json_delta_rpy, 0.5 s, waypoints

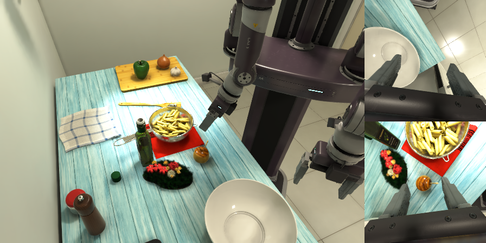R 274 -228 167, 12 -39 -91, -99 1 -14, 65. L 438 116 224, 0 0 -100, 0 100 0, 94. Camera 879 -67 757, -66 -28 -69, -40 92 1

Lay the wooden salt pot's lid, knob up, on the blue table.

{"right": {"position": {"x": 25.0, "y": 13.0, "z": -70.0}, "rotation": {"roll": -7.6, "pitch": 8.1, "yaw": 40.0}, "grip": 0.66}, "left": {"position": {"x": 12.3, "y": 72.9, "z": 4.0}, "rotation": {"roll": 0.3, "pitch": -0.1, "yaw": 0.1}}}
